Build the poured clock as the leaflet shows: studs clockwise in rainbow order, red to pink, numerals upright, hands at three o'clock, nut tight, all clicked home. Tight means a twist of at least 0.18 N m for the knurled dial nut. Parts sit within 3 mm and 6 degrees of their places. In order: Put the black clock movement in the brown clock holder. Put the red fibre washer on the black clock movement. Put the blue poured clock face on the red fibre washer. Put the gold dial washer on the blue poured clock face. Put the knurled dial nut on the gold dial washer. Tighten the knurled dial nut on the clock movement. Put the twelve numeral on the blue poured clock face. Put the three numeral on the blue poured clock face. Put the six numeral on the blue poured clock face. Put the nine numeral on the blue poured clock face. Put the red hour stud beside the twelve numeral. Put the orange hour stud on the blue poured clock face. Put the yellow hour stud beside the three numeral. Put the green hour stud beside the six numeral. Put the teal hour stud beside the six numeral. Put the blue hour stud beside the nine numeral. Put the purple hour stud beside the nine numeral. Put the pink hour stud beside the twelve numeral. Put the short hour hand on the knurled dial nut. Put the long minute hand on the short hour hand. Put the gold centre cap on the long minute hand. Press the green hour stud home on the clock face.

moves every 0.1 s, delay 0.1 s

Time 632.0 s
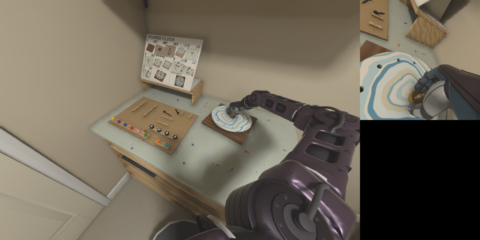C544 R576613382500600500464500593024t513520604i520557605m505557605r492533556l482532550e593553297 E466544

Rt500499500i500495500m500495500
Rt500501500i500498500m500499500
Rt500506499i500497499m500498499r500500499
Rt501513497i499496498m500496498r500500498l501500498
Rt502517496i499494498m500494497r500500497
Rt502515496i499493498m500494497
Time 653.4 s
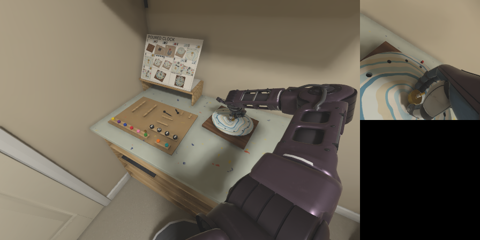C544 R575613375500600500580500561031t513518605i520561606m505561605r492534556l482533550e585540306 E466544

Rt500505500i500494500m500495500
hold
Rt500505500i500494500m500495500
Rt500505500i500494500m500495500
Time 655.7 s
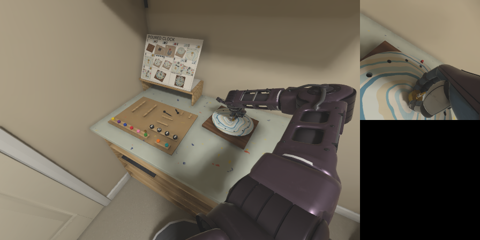C544 R575614375500600500583500556017t513524604i521553605m505554605r491535547l482535543e585540307 E466544

R499499499500511500500
R499499499500510500500
R500499498500510500500
R500499498500510500500t505527489i497486495m500486494r500501499
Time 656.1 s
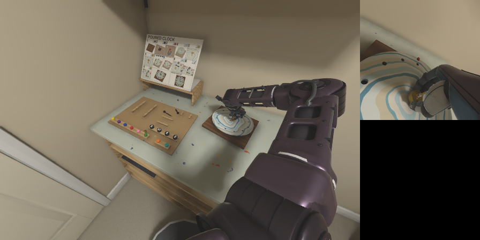C544 R575614375500600500589500545016t511525604i521553605m505554605r491535547l482535543e581538310 E466544

R500499498500511499500t505522492i497488496m500489495
R500499499500510499500t507524490i496486495m500487494e487492509
R500499498500510500500t508527489i496485495m500486494
R500499498500510500500t509530487i496483494m500484493e487492508
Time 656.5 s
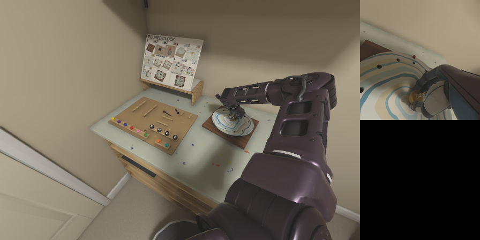C544 R575614375500600500595500532016t510525604i521553605m505554605r491536547l482535543e577535313 E466544

R500499498500510500500
R500499498500508500500
R500499498500506500500t511530486e493497504
R500499497500504500500
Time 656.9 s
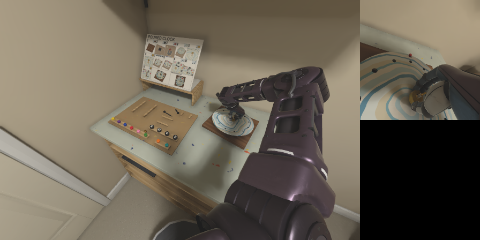C544 R575614375500600500598500522016t508525604i521552606m506554605r491536547l482535543e573534315 E466544

R500499497500504500500
R500499497500504500500
R500499497500504500500t513530486i496483493m498483492
R500499497500504500500e495499503
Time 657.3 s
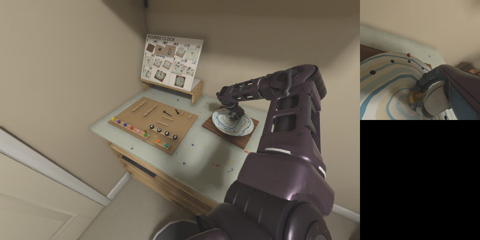C544 R575614375500600501599500517016t509525604i521552606m505554605r491536547l482535543e572533316 E466544

R500499497499504500500e494498503
R500499498500500500500t514530486m500484492e501502500
hold
hold
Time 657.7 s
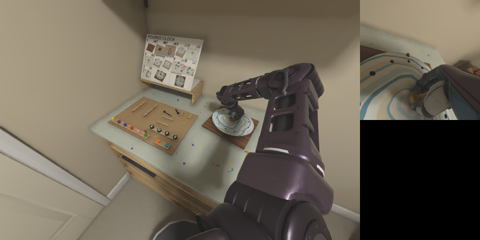C544 R575614375500600501599500517016t510525604i521552606m504554605r491536547l482535543e571533316 E466544

hold
Rt514530486
R500499498500499500500
R500498497500492500500e502494497
R501498496499485500500t512525490i497486494m500487494
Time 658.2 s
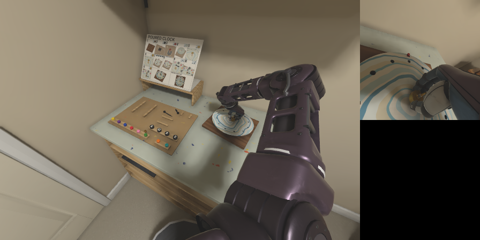C544 R575614375500600501598500521016t512525604i521552606m504554605r491536547l482535543e572532316 E466544

R501498496499487500500t504510497i498494498m500495498
Rt497499500i500501500m500501500e504498497
Rt496497500i499502500m500504500
Rt497496500i500504500m500506500
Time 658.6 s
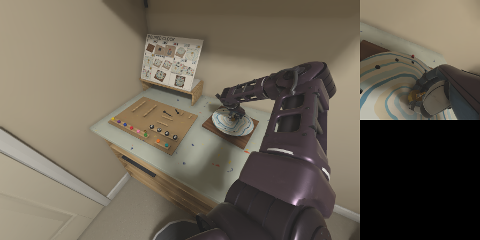C544 R575614375500600500595500532021t511522604i521555606m504556605r491536547l482535543e573531314 E466544

R500499498t499493499i500508499m500509500r500498502l500500502
Rt501495500i499508499m501505500r500498505l500498504
Rt502497500i499505499m501502500r500499504l500499503
R499498500i499501500m501499500r500500503l501498504
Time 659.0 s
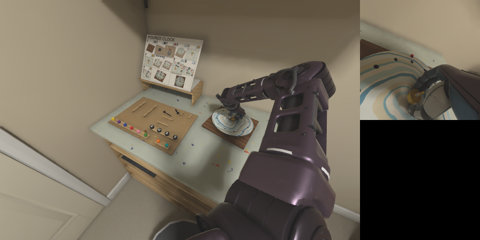C544 R576614375500600500595500532033t511517604i521563605m505562605r492534551l482534546e573531315 E466544

R499494499t501501500i499498500r500501503l501499503
R499488499
R500480499r500500503
R498475499500499500500l500500501
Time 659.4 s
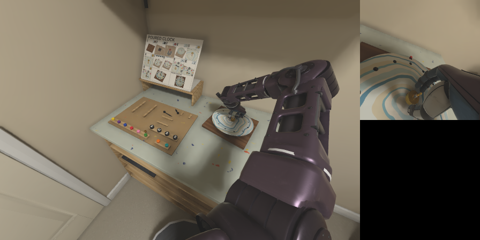C544 R576610375500600500595500532031t512518604i520561605m505561605r492535554l482533549e574529313 E466544

R485474497500492500500l500500501
R470476495500484499500
R454482493501477499500r500500501
R444489491501474499500e490483499
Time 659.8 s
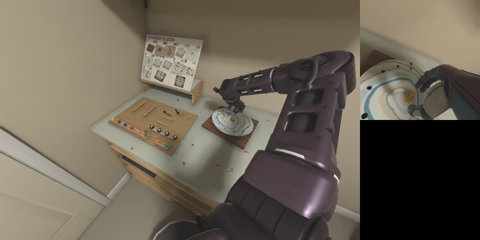C544 R565601373501600501587499549031t512518604i520561605m505561605r492534555l482533550e575523310 E466544

R439494490500472499500e484485504
R439498490500472499500e483488506
R439499491500472500500e482492508
R438500491501472500500e480493509
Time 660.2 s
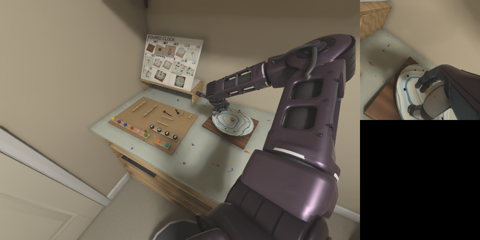C544 R542599370502600502562497578031t512518604i520561605m505561605r492534556l482533550e568517312 E466544

R439500491501473500500e478494510
R438500490501473501500e476495510
R439500490501472501500e475494509
R438501491501472501500e473497510
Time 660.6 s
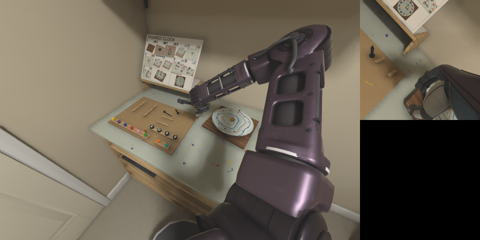C544 R518599366502600505529495596031t512518604i520561605m505561605r492534556l482533550e558515316 E466544

R439502491501472500500
R438503491501472500500e474505511
R439505491501472501500e478511512
R440508491501472501500e476513512
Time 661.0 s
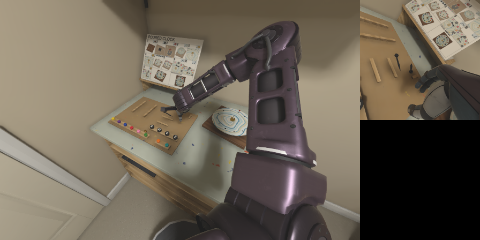C544 R494600363500600506491494599031t512518604i520561605m505561605r492534556l482533550e547516321 E466544

R443514491501472501500e472513512
R445519492501473501500e473519513
R459523493500477502500e484527513
R476524496500483502500e495526510
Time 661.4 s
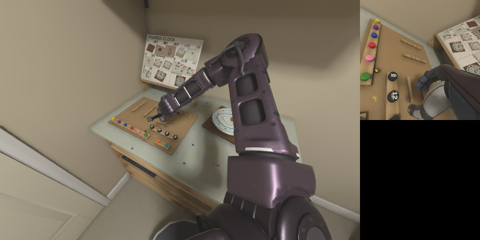C544 R473607360498600507456493590031t512518604i520561605m505561605r492534556l482533550e536523326 E466544

R490517498500490501500e500518506
R496507500501496501500e501509503
hold
hold
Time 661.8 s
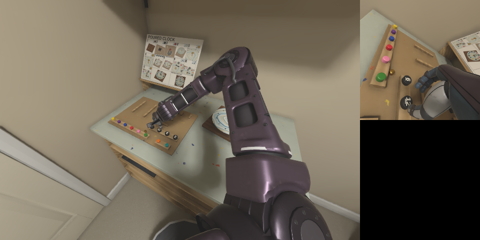C544 R470612360496600507449492585031t512518604i520561605m505561605r492534556l482533550e536527327 E466544

hold
R500510499
R500519499499501500500
R500522500e490510503
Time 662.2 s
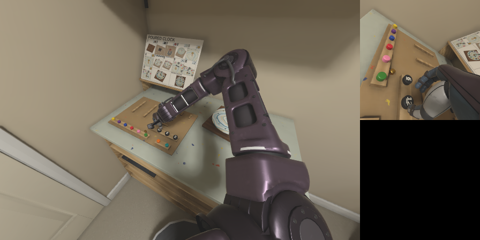C544 R470615360496600506449492586031t512518604i520561605m505561605r492534556l482533550e535530328 E466544

R500516500e486502501
R499509499e489498500
Re496499500
hold
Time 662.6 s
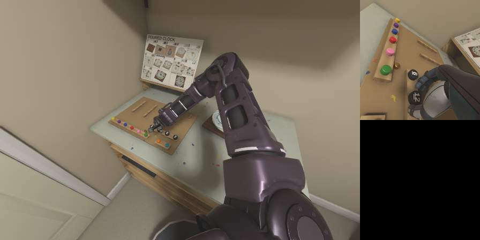C544 R470619360496600506450493586031t512518604i520561605m505561605r492534556l482533550e531530329 E466544

Rt501504500i500496500m500495500
hold
Ri500496500m500495500
Rt500504500i500496500m500495500
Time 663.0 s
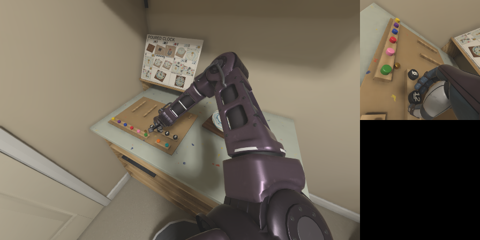C544 R470619360496600506450493586024t512520604i520557605m505556605r492534556l482533550e531530329 E466544

Rt500504500i500496500m500495500
Ri500496500m500495500
R500501499t500502500i500496500m500497500
Rt501500500i500496500m500500499
Rt501506499i500499500m500497499
Rt501513497i499496498m500494497r500500498l500500498
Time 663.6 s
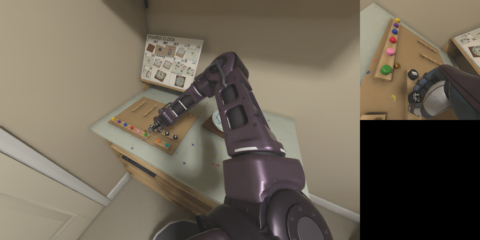C544 R470619360496600506450493586020t512520605i520553606m505553605r492534556l482533550e531530328 E466544

Rt502519494i499493497m500491496l501500498
Rt502519494i499492497r500500497
Rm500491497l501500498
Rt501517495r500500498
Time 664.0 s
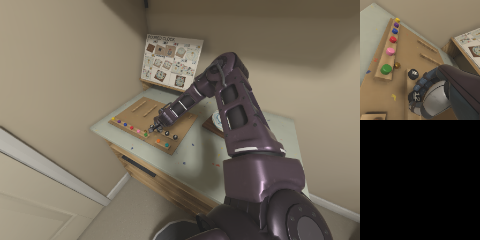C544 R470620360496600506450493586017t513523604i520553605m506552605r492534553l483533548e531530328 E466544

Rr500500498l500500498
Rr500500498l500500498
hold
Rm499491496r500500498l500500498
R499499499t502523492i498489496m499488494r500500498l500501498
R500498499t502524491
